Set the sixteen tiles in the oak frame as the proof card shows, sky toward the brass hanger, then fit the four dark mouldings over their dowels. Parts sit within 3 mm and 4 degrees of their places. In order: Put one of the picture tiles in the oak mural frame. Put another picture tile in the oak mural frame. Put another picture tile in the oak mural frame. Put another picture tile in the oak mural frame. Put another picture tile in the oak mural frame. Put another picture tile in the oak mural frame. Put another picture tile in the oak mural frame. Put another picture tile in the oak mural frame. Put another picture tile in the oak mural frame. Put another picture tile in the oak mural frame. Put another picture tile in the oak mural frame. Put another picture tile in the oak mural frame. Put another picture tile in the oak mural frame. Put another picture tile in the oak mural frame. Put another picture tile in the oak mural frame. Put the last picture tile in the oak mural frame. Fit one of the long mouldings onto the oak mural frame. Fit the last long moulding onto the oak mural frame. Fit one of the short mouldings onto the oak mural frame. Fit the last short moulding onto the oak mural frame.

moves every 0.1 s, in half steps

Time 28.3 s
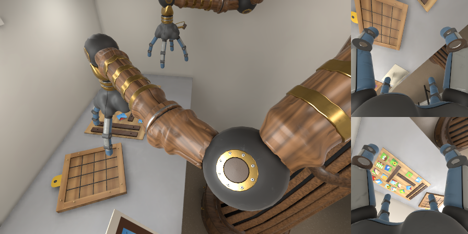C545 R493614487500600500479500402196t500390679i609500679m500609679r391500679e595549510 L458621355500600500521500598196t500610679i610500679m500390679r390500679e529555279

R502498498 L502498498
Li503500499r497500499
Li513500495r487500495
Li523500489r477500489
Li529500483r471500483
Li522500484r478500484
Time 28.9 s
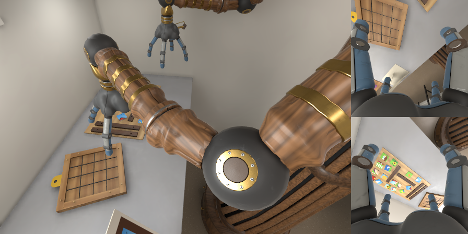C545 R493614487500600500479500402196t500390679i609500679m500609679r391500679e595549510 L458621355500600500521500598196t500610679i633500668m500390679r367500668e529555279

Li511500491r489500491
Li505500496r495500496
Lr497500497
Lr495500496
Li504500496r495500496
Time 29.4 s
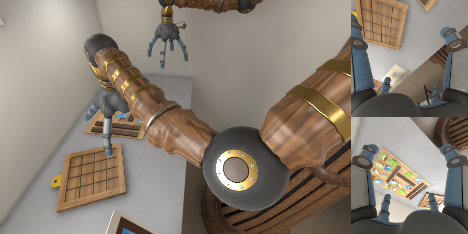C545 R493614487500600500479500402196t500390679i609500679m500609679r391500679e595549510 L458621355500600500521500598196t500610679i643500660m500390679r359500662e529555279

R503498495
R500498492 Li504500497
R499496486498498502500 Li505500496
R498496482e495512487 Li503500497
R497496478497498503500e494516483
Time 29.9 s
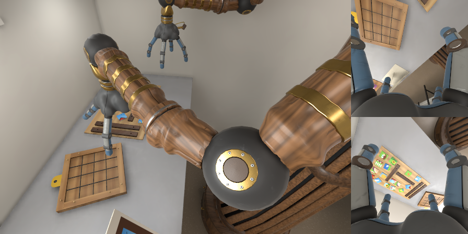C545 R492614485499600499480499402196t500390679i609500679m500609679r391500679e595551509 L457621355500600500521500598196t500610679i646500657m500390679r354500658e529555279

R494496473497496505500e494516483
R494496471497496505500e494518481 Li503500497
R495496466495496505500e495520477
R494494464495496507500e494522475
R493494461495494507500e494524471
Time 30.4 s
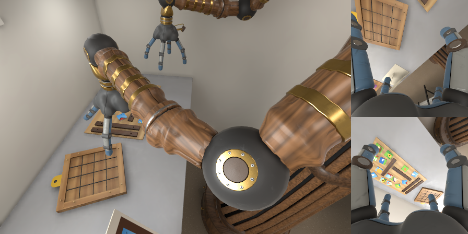C545 R490613477494600495484494402196t500390679i609500679m500609679r391500679e595557503 L457620355500600500521500598196t500610679i644500660m500390679r354500658e529555279

R493494459495494507500e493526469
R494492456493496508500e495528466
R496492456493496508500e498530464
R496490456493496508500e497530460
R496490454493496508500e499530457
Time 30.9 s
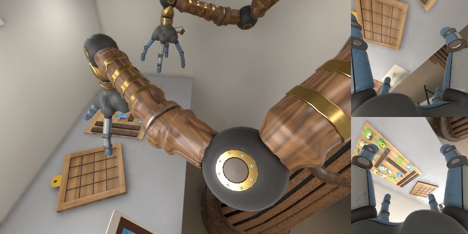C545 R487611465488599488489487402196t500390679i609500679m500609679r391500679e596565494 L457620355500600500521500598196t500610679i644500660m500390679r354500658e529555279

R498492453494496510500e500532455
R500492455494496510500e504532452
R501490457492498510500e505532450
R503492456492500510500e505530448
R505494456493500508500e506530445
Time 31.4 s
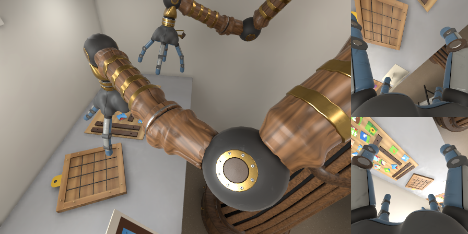C545 R486609452480596481493479402196t500390679i609500679m500609679r391500679e599575480 L457621355500600500521500598196t500610679i644500660m500390679r354500658e529555279

R506494460495502507500e508530441
R506496460496502509500e509530439
R507500459496506509500e513528438
R508502461495508507500e515526437
R511506465495510505500e516524435
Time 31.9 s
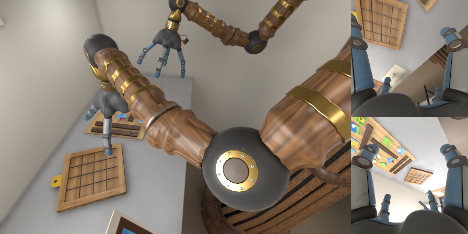C545 R487609441472593477491474404196t500390679i609500679m500609679r391500679e603584461 L457621355500600500521500598196t500610679i644500660m500390679r354500658e529555279

R515510464497514505500e520522434
R517514466499516504500e524520433
R520520469498518502500e528518432
R527526474500520500500e531514436
R534528476502520500500e536512439
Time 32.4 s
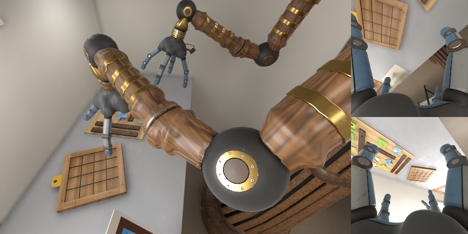C545 R492614432467592480476471407196t500390679i609500679m500609679r391500679e612590442 L457621355500600500521500598196t500610679i644500660m500390679r354500658e529555279

R538532479503520497500e540510440
R546534484503520497500
R552536486505520495500
R559536491505518495500
R568536491505514493500e555500459
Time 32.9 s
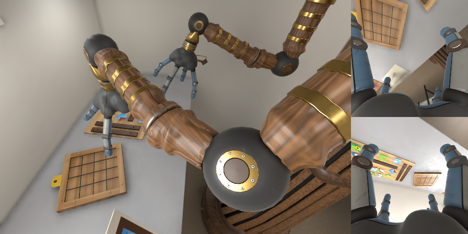C545 R505624428467594489458475413196t500390679i609500679m500609679r391500679e626591424 L457621355500600500521500598196t500610679i644500660m500390679r354500658e529555279

R574534492504510491500e557498469
R578532493504504491500e559496473
R583528494504498491500e560494476
R586522491504492489500e558492485
R587516493502488489500e557492489
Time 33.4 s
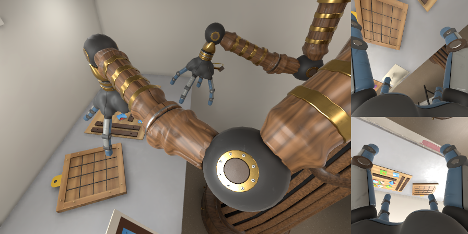C545 R527632426474596493455482413196t500390679i609500679m500609679r391500679e645590415 L457621355500600500521500598196t500610679i644500660m500390679r354500658e529555279

R585512494500486490500e556490496
R585508496498484490500e553490501
R584504502498482490500e552488503
R582504509500482492500e550488505
R580504511502484491500e549486510
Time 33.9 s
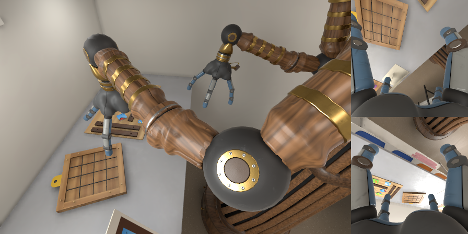C545 R551634426483598489468484407196t500390679i609500679m500609679r391500679e663586414 L457621355500600500521500598196t500610679i644500660m500390679r354500658e529555279

R577504516504488489500e545486511
R570502521504492491500e539486510
R565502525506494490500e537486510
R561502526506494490500e533486511
R555502527507496492500e529488512
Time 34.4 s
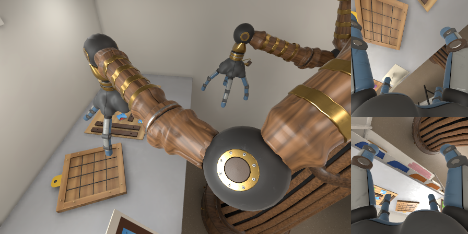C545 R570635431492599492475491403196t500390679i609500679m500609679r391500679e677581416 L457620355500600500521500598196t500610679i644500660m500390679r354500658e528555279

R549502526507496492500e527490510
R544500523507496492500e523490509
R539500520507498494500e520490508
R533498517505500495500e516492509
R528498514503500495500
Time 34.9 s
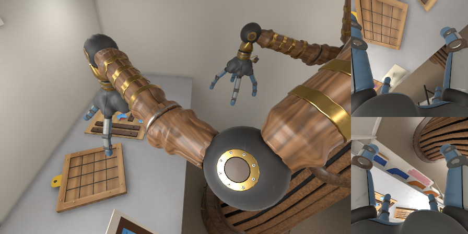C545 R581635438498600498477498403196t500390679i609500679m500609679r391500679e685577419 L458621355500600500521500598196t500610679i644500660m500390679r354500658e528555279

R521498512503498497500
R514500509
R510500506502500498500
hold
hold
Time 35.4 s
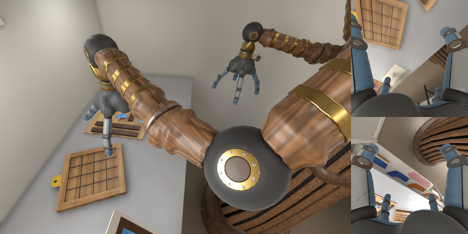C545 R585635440500600500478500402196t500390679i609500679m500609679r391500679e686576419 L458621355500600500521500598196t500610679i644500660m500390679r354500658e528555279

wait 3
R504498501
hold
R504500501
hold
hold
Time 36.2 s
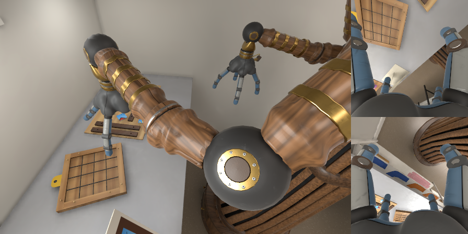C545 R585635440500600500478500402196t500390679i609500679m500609679r391500679e687576419 L457621355500600500521500598196t500610679i644500660m500390679r354500658e528555279

L512498491t500497500i502500498m500502500
L526498478t500492500m500508500
L549498452t500488500m500512500
L571498431t500490500i503500497m500511500e568530438
L579500421500500500500t500493500m500511500e578528434
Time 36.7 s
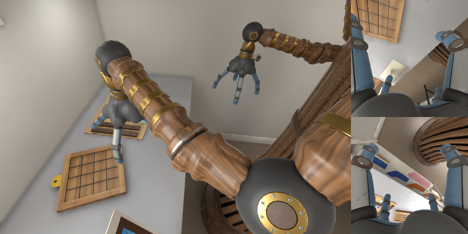C545 R585635440500600500478500402196t500390679i609500679m500609679r391500679e687576419 L469620343499600500521500598173t500596679i642500661m500404679r354500658e539560269

L575500424t500495500m500511500e577524442
L554500447t500495500m500511500e555514461
L533500472t500494500m500511500
L514500489t500493500m500511500
R500500502 Lt500492500m500511500
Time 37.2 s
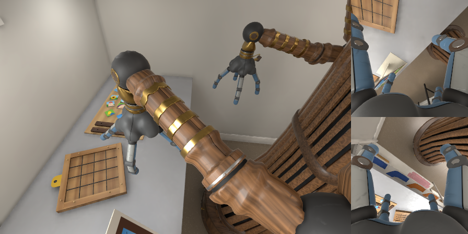C545 R585635440500600500478500402196t500390679i609500679m500609679r391500679e686576419 L480621332499600501521500598146t500586679i642500661m500421679r354500658e553564260

Lt500492500m500511500
Lt500492500m500512500
Lt500492500m500512500
Lt500492500m500512500
L504498501t500492500m500512500
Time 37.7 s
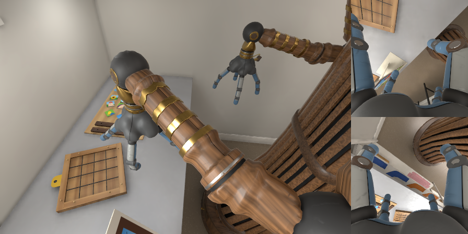C545 R585635440500600500478500402196t500390679i609500679m500609679r391500679e686576419 L480621332500600500521500598115t500573679i642500661m500439679r354500658e553564260

L504496501t500490500m500512500
L504496501t500489500m500513500
Lt500488500m500513496
Lt500488500m500513490
Lt500487500
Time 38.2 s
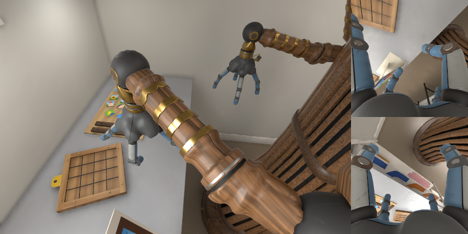C545 R585635440500600500478500402196t500390679i609500679m500609679r391500679e686576419 L480620332500600500521500598075t500555679i642500661m500460672r354500658e553564260

Lt500487497m500505493
Lt500487491m500503495
Lt500489489m500502497
Lt500495494
Lt500497497m500501500 B501500499
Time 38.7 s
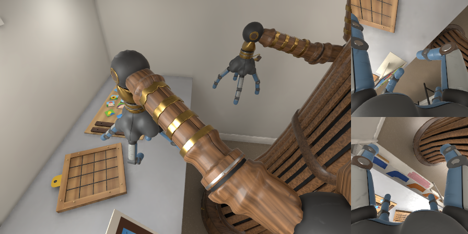C545 R585635440500600500478500402196t500390679i609500679m500609679r391500679e686576419 L480620332500600500521500598054t500538669i642500661m500464666r354500658e553564260

Lt500498501i503500498m500505498r502500502 B504498493
Lt500501500i504500496m500499500r500500499 B509494483
Lt500499499i503500497m500500499r500500499 B515490472
Lt500499497m500497501r499500499 B521486461
Li501500499r495500496 B527482451
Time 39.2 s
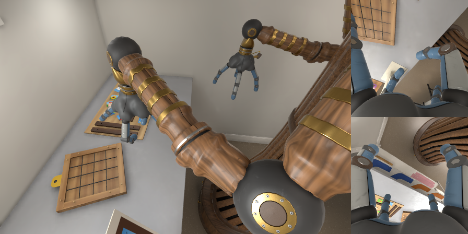C545 R587635451500600500468500405196t500390679i609500679m500609679r391500679e685576420 L471620355500600501531500595052t500536667i645500658m500465666r357500661e539564273

L500500506r495500496 B531478442
Lr498500498 B534476435
B536474430
Lr499500499 B538473427
B539472425
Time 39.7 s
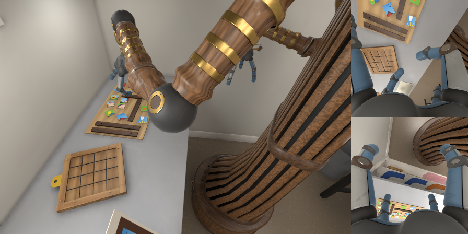C545 R595635481500600500444500417196t500390679i609500679m500609679r391500679e682576425 L458620419500600500555500583053t500536666i646500657m500464666r356500659e504564319

B539472425
B538473426
B537474430
B534476435
B530479442
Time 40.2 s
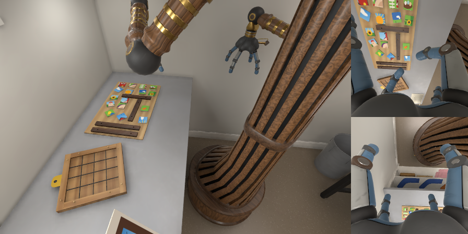C545 R612635508500600499424500435196t500390679i609500679m500609679r391500679e681576430 L463621485500600500576500566053t500536666i646500657m500464666r355500659e480564377

B526483450
B521486460
B516490470
B510494482
B504497493
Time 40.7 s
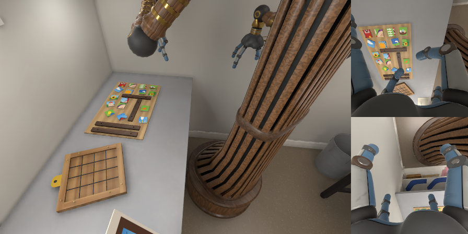C545 R622635518500600499417500444196t500390679i609500679m500609679r391500679e681576432 L472620513500600499583500556053t500536666i646500657m500464666r355500659e474564409

hold
hold
hold
hold
hold
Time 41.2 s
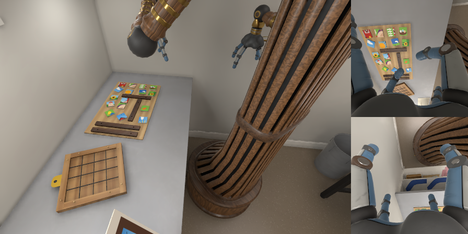C545 R621635517500600500417500444196t500390679i609500679m500609679r391500679e681576433 L471620512500600500583500556053t500536666i646500657m500464666r355500659e474564409

hold
hold
hold
hold
R503504499 L503504499
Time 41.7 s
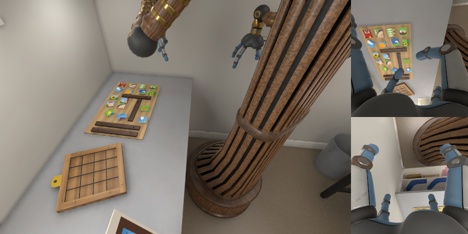C545 R621635517500600500417500444196t500390679i609500679m500609679r391500679e681576433 L471620512500600500583500556053t500536666i646500657m500464666r355500659e474564409

R502514501e498516503 L503512499e499514502
R502524501e498530503 L503522499e498526503
R503532499e499538502 L503532499e499536502
R501540498e499540502 L503538499e499538502
R502548497e500540500 L503546499e502542501
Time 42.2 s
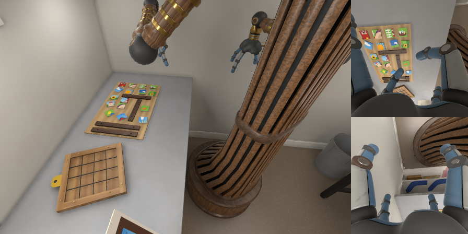C545 R621644518500600500417500444196t500390679i609500679m500609679r391500679e681583433 L471630512500600500583500556053t500536666i646500657m500464666r355500659e474572409

R504548498e500540500 L501548498e504542501
R503542499e499540502 L501542498e502540501
R502538501e499540502 L503536499e499538502
R502538501e499540502 L503536499e499538502
R503538499e499540502 L503536499e499538502
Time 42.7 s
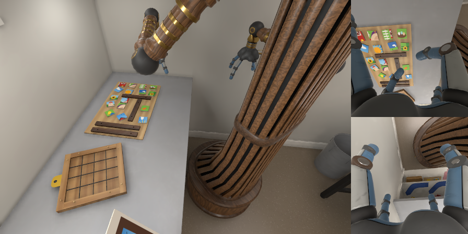C545 R621656518500600500417500444196t500390679i609500679m500609679r391500679e681594433 L471642512500600500583500556053t500536666i646500657m500464666r355500659e475583409

R503538499e499540502 L504538498e499540502
R501538498e499542502 L504536498e499540502
R501538498e499542502 L503536499e499540502
R503540499e499542502 L503540499e501540503
R503540499e499542502 L503538499e499540502
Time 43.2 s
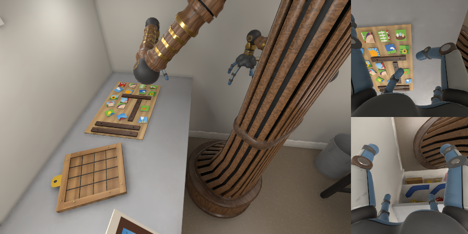C545 R621668518500600500417500444196t500390679i609500679m500609679r391500679e681605433 L472653512500600500583500556053t500536666i646500657m500464666r355500659e475595409

R503540499e499542502 L501538498e499540502
R503540499e499542502 L501538498e499540502
R503540499e499542502 L503538499e501540503
R501538498e499542502 L503536499e501540503
R501538498e499542502 L503538499e499540502
